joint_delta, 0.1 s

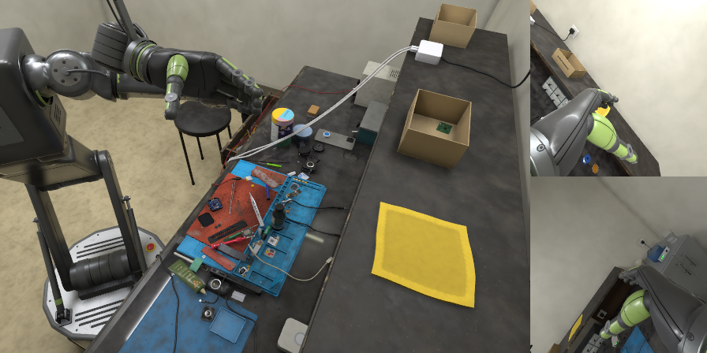R joints 39 30 -9 112 -108 52 -104, 533 -107 1212, 11 99 0, 99 -11 0, 96, tips 15 -12 123, 21 106 124, 4 106 125, -13 107 122, -28 104 102. L joints 39 75 4 136 23 -100 140, 424 456 1322, 100 5 -7, 5 -100 1, 96, tips 15 12 123, 21 -106 124, 4 -106 125, -13 -107 122, -28 -104 102. Torso joints 426. Camera 783 390 1578, -62 25 -74, 34 94 3

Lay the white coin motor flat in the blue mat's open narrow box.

R491498502501500497493500 L475496516506493502502500 T524
